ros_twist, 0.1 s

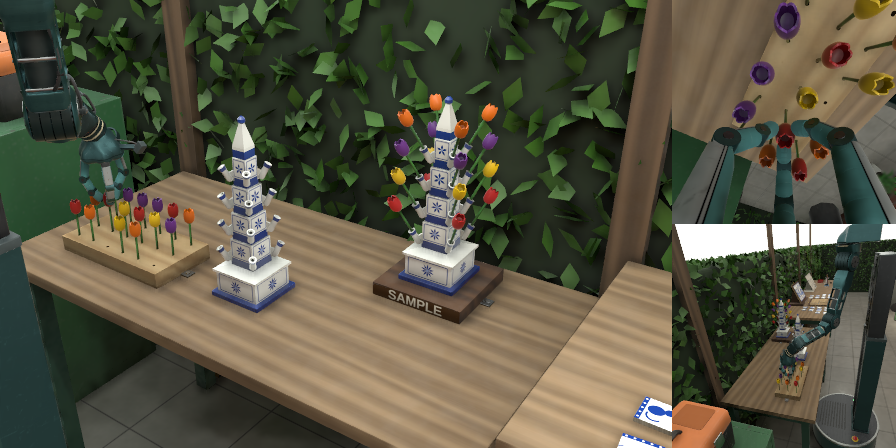R 370 292 126, 1 0 -100, -100 -2 -1, 19, tips 0 -16 152, 16 9 152, -16 9 152. Base. Camera -561 -1070 836, 71 54 -45, 60 -80 -1

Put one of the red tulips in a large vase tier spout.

twist: {linear: {x: 0.039, y: -0.014, z: 0.181}, angular: {x: -0.09, y: 0.04, z: -0.13}}
gripper: {position: 0.004}
thumb: {thumb_x: 0.000, thumb_y: 0.000, thumb_z: 0.000}
index: {index_x: 0.000, index_y: 0.000, index_z: 0.000}
middle: {middle_x: 0.000, middle_y: 0.000, middle_z: 0.000}
cmd_vel: {linear: {x: 0.000, y: 0.000}, angular: {z: 0.00}}
